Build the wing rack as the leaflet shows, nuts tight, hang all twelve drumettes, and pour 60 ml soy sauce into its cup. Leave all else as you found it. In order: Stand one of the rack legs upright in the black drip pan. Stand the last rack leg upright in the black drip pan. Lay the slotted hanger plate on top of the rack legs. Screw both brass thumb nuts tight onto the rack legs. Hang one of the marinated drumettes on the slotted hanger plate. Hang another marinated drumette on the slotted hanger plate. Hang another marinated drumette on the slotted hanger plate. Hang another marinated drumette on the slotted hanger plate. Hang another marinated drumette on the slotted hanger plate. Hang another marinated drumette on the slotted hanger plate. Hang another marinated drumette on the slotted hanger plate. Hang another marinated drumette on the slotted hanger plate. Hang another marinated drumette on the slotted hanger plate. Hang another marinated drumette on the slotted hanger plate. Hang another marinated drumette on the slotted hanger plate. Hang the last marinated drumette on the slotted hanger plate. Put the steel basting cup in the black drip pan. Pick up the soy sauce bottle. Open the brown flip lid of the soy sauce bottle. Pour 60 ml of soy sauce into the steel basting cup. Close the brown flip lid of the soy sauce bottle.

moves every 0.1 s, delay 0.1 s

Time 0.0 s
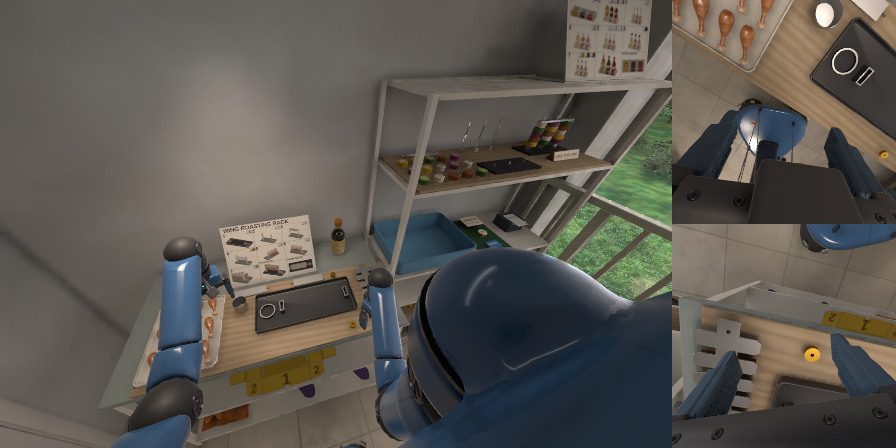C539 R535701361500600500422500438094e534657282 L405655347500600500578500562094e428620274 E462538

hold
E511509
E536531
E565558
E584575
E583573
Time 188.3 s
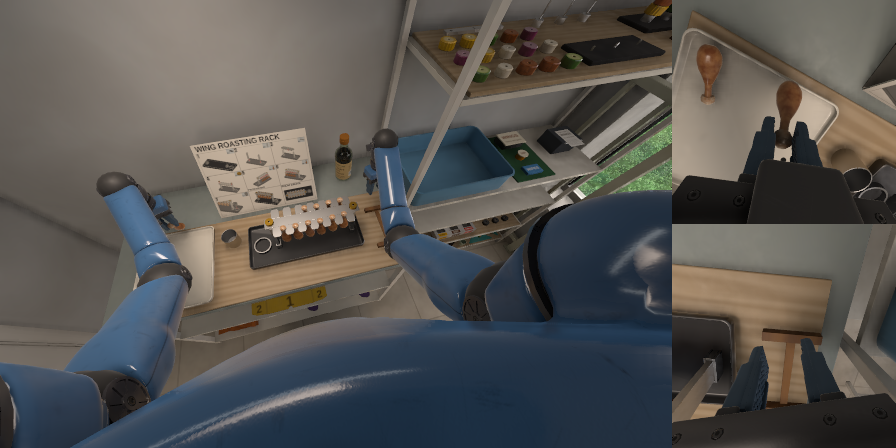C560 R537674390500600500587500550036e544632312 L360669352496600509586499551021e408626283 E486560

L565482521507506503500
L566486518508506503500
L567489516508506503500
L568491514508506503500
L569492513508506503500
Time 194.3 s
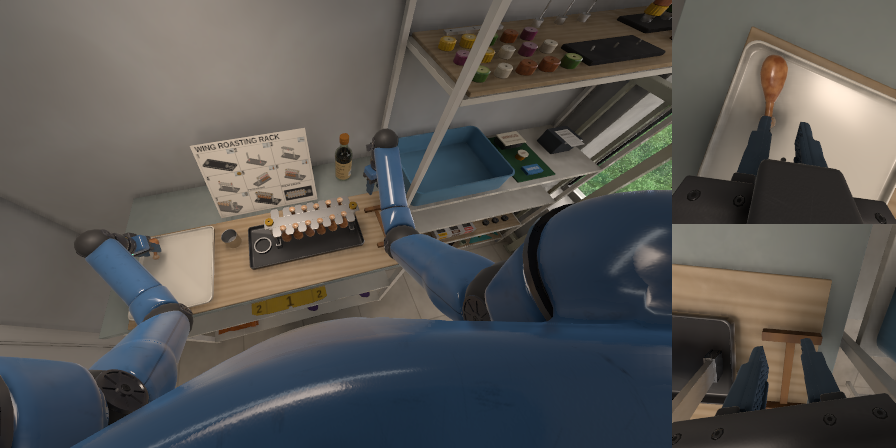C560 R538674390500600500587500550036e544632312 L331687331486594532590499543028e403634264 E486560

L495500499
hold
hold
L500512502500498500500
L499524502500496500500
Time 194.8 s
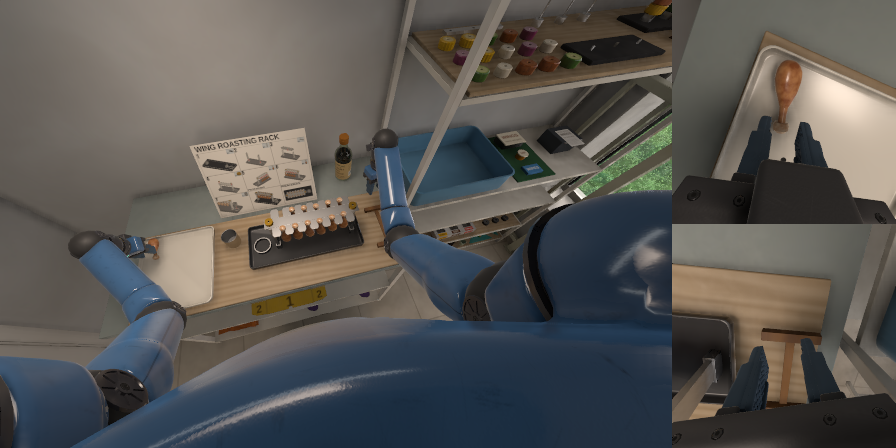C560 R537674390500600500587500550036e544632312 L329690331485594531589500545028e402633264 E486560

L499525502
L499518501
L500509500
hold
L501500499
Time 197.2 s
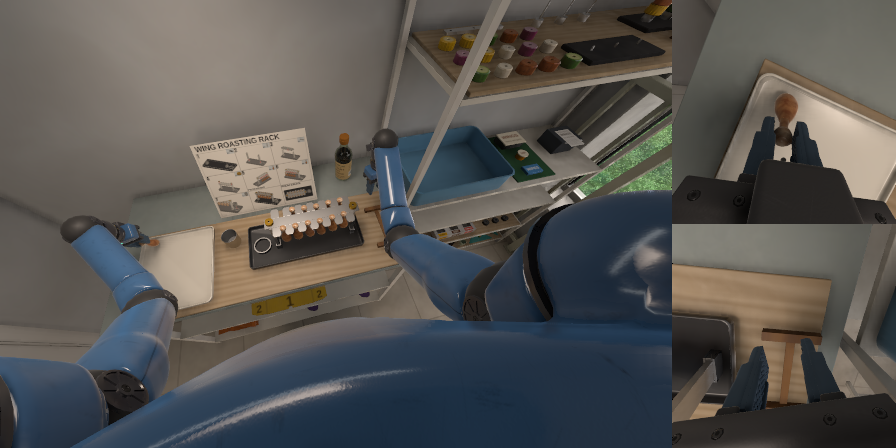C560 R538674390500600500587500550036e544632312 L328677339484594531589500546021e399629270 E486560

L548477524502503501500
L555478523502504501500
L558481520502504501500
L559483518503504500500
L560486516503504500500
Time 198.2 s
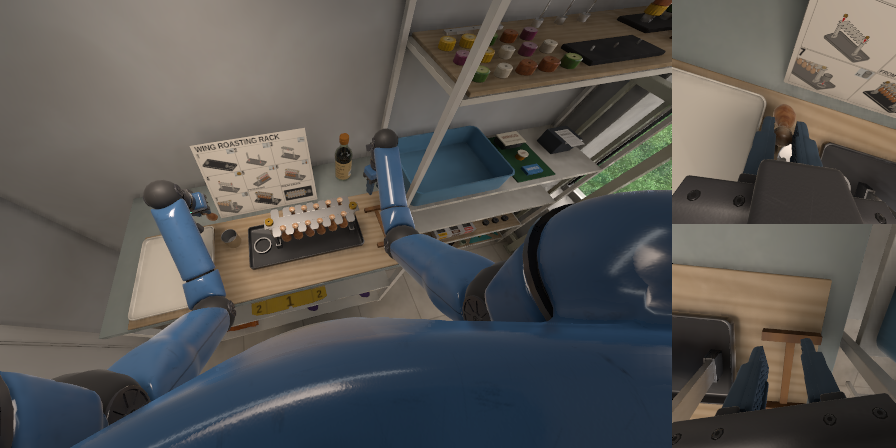C560 R537674390500600500587500550036e544632312 L392660359485590541594500535021e429642268 E486560

L562494511502504500500
L562495511502504500500
L563496510502504501500
L563497509503504501500
L563499508503504500500
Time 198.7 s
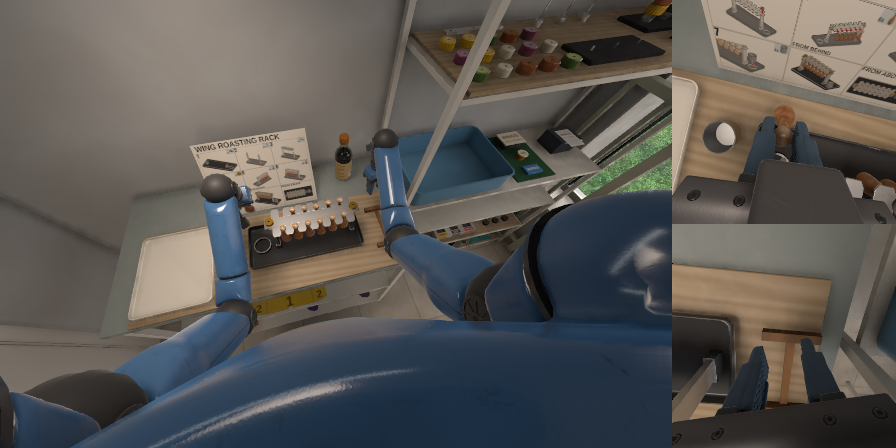C560 R537674390500600500587500550036e544632312 L427658364486588546596500528021e441643267 E486560

L561501507502504500500
L548502504502503500500
L533502502501502500500
L516501501
L504500500
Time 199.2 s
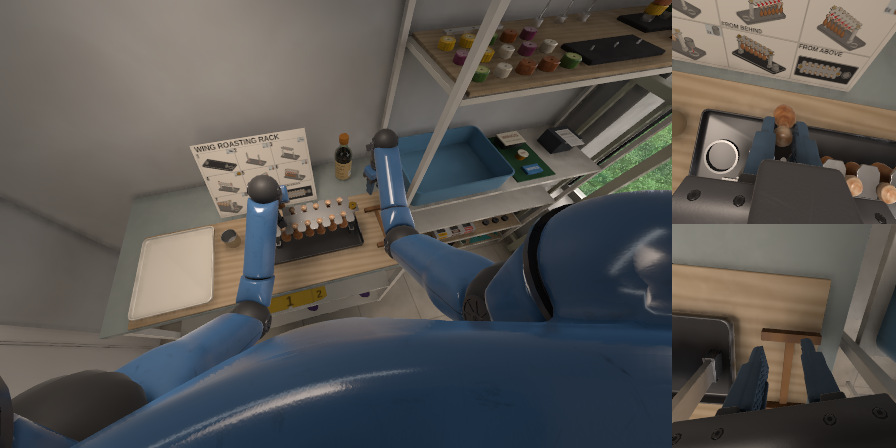C560 R537674390500600500587500550036e544632312 L449659366488587548597500524021e448643267 E486560

hold
hold
hold
hold
L502500488501500500500
L504500477
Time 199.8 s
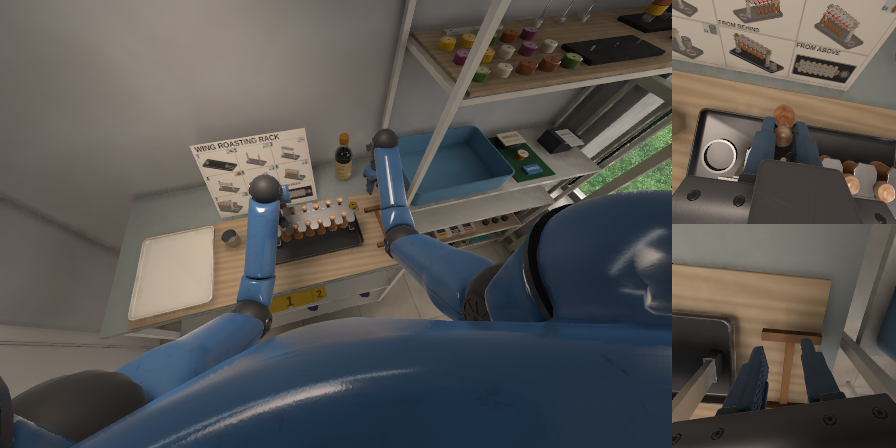C560 R537674390500600500587500550036e544632312 L449659366488587548597500524021e448644265 E486560

L505501474
L506501478500500500510
L504501487500500500507
hold
hold
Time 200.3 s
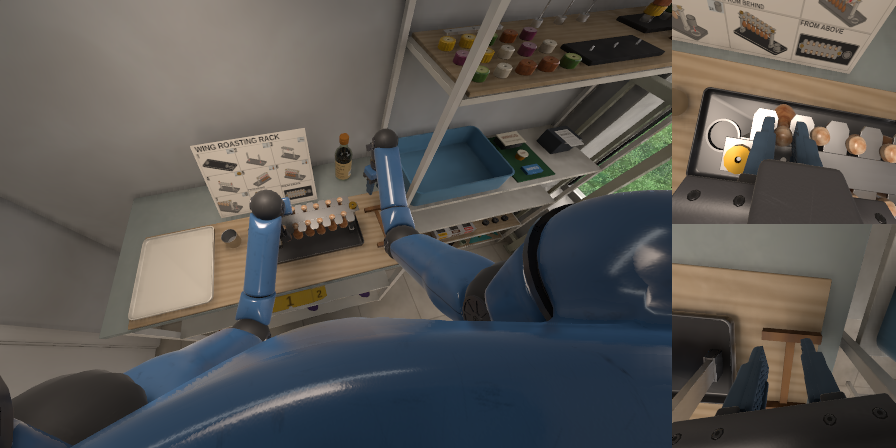C560 R537673390500600500587500550036e544632313 L451659356488586549597500523021e448647257 E486560

hold
hold
hold
hold
hold
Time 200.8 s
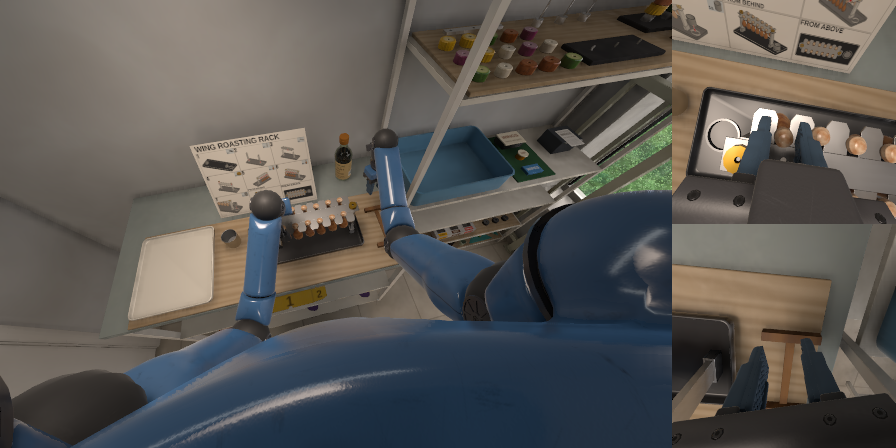C560 R537674390500600500587500550036e544632312 L451659356488586549597500523028e448647257 E486560

hold
hold
hold
hold
L500494497
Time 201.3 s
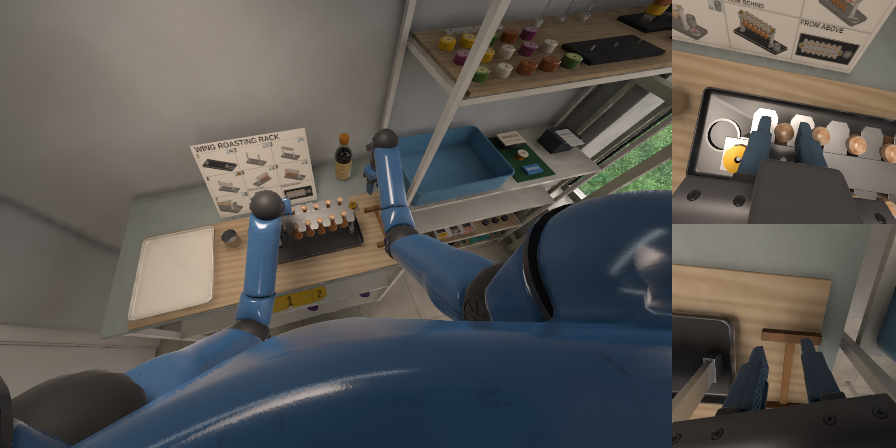C560 R537674390500600500587500550036e544632312 L451659356488586549597500523028e448647257 E486560

L501488495
L502485495
L499485495500502500540
L484485497503511500540
L467488499506519500540
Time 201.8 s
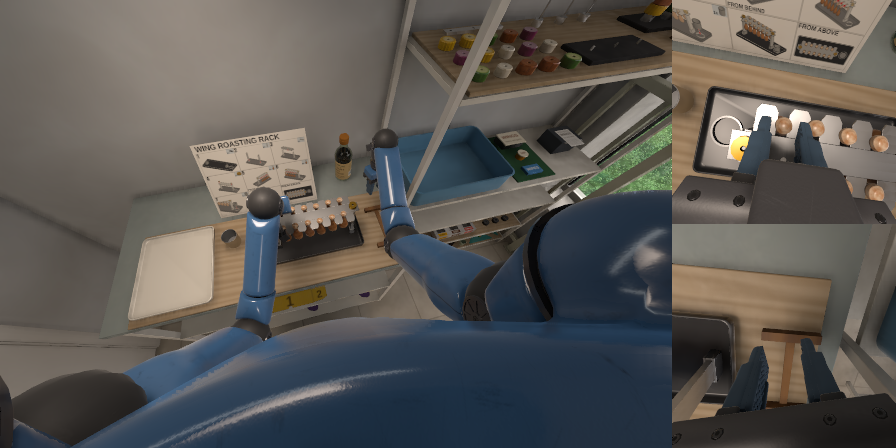C560 R537674390500600500587500550036e544632312 L451653353490586550598500520028e446647257 E486560

L453496499506521499540
L446504499506519499540
L445515497506517500536
L449524495505516500500
L454531492504515500500
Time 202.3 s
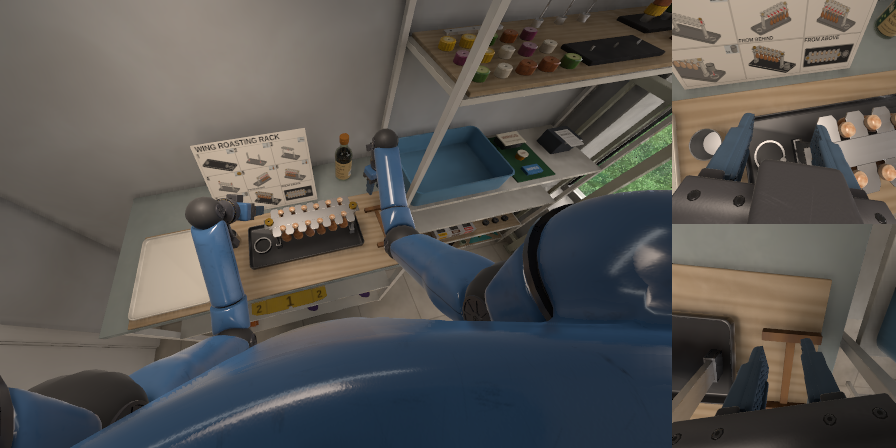C560 R538674390500600500587500550036e544632312 L422657352513579560598498481076e438648251 E486560

L457536489505514500500
L459540486504513500500
L462539485504512500500
L470531488503509500500
L479521491502506501500
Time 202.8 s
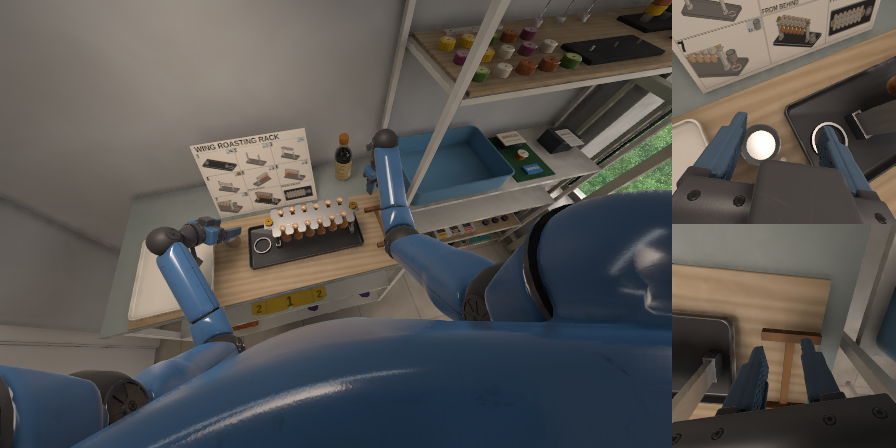C560 R537674390500600500587500550036e544632312 L402675346528575561591499459076e432648248 E486560

L490510495501503501500
hold
hold
L500499500
L500501501
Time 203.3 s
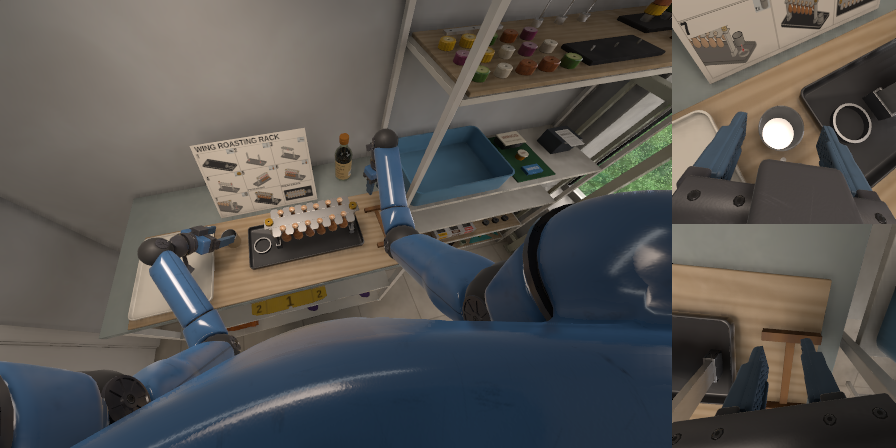C560 R537674390500600500587500550036e544632312 L398679344530574561590500456076e431648248 E486560

L503511506
L505520510
L505522510
L504521507
L502519503
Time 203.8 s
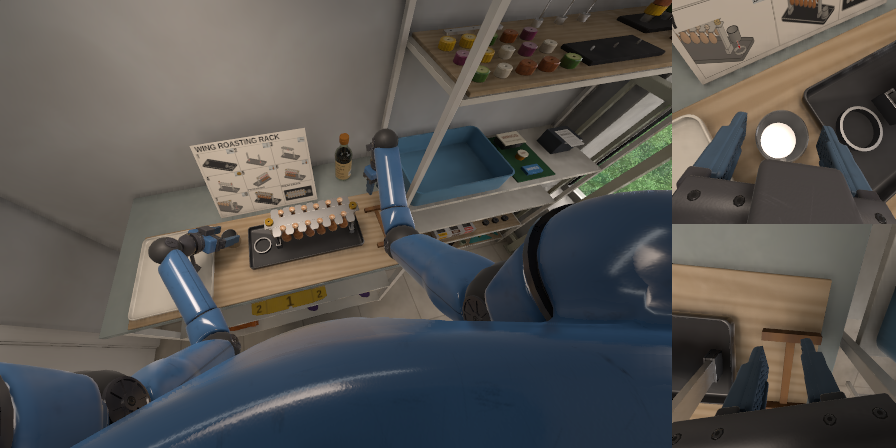C560 R537674390500600500587500550036e544632312 L400689348530574560590500456076e431648249 E486560

L501515500
L500508499
hold
L500500500
L500500500499500500477
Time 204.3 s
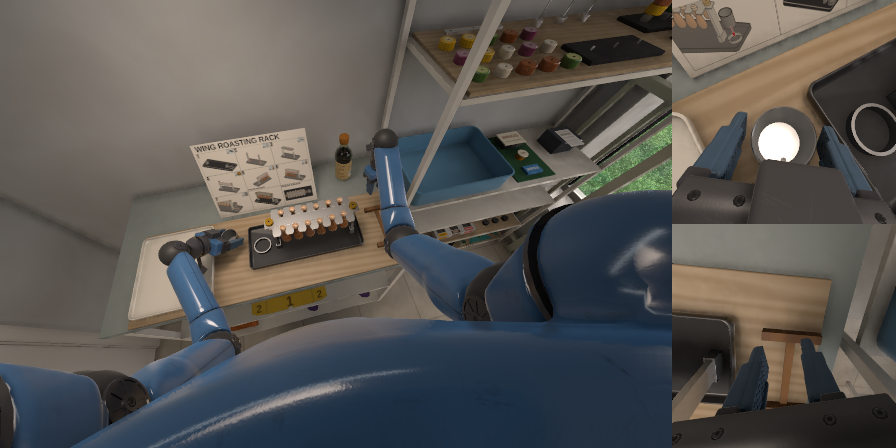C560 R537674390500600500587500550036e544632312 L400693349530574560590500456076e431648250 E486560

hold
hold
hold
hold
hold
L500500500500500500495
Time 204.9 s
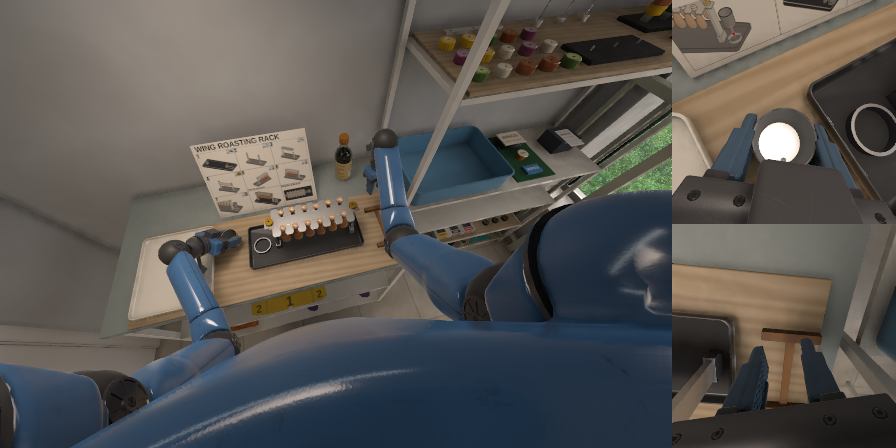C560 R537674390500600500587500550036e544632312 L400693349529574560590500456057e431648250 E486560

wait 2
L500494500
L500488500
L500483500
L504480499
L521481497
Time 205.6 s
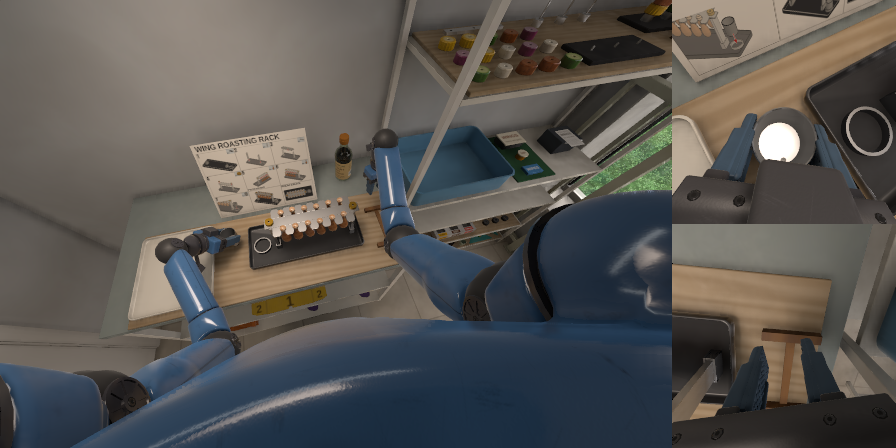C560 R537674390500600500587500550036e544632312 L400687349529574560590500456057e431648249 E486560

L540485494
L553493492
L557501490
L547506491
L531507493
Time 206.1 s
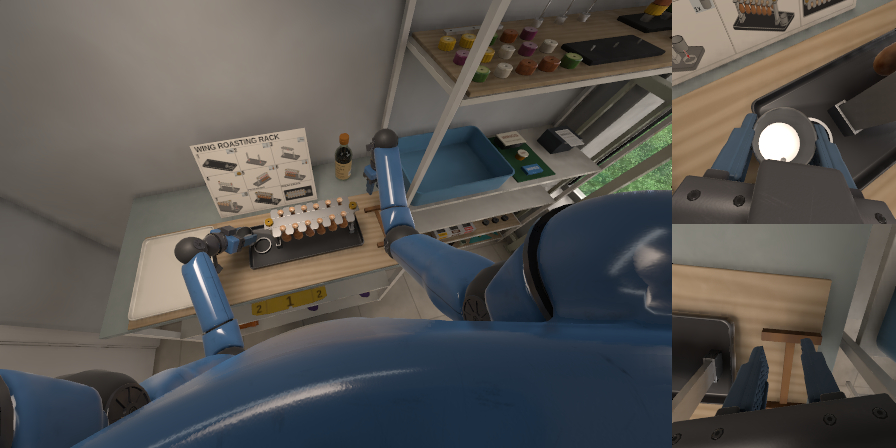C560 R537674390500600500587500550036e544632312 L424683345529575560590500456057e442650237 E486560

L514504497
hold
L500500500
hold
L500500500
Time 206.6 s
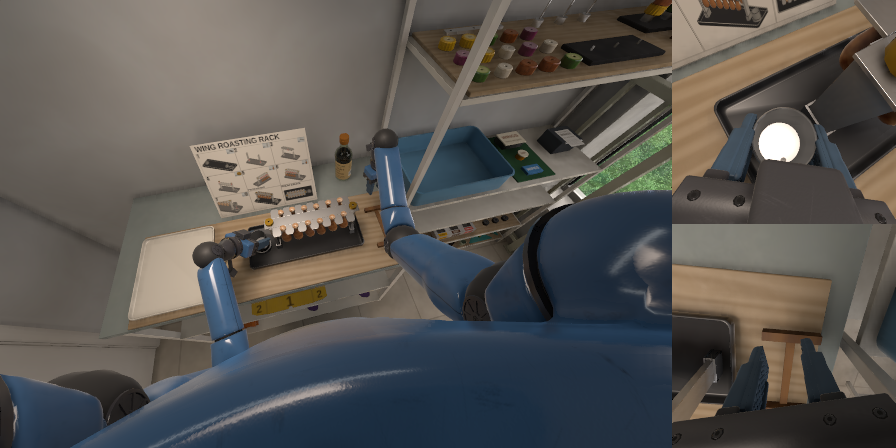C560 R537674390500600500587500550036e544632312 L430685343530574560590500456057e443650235 E486560

L500504499
L499509498501500500500
L499511499
L499509500
hold
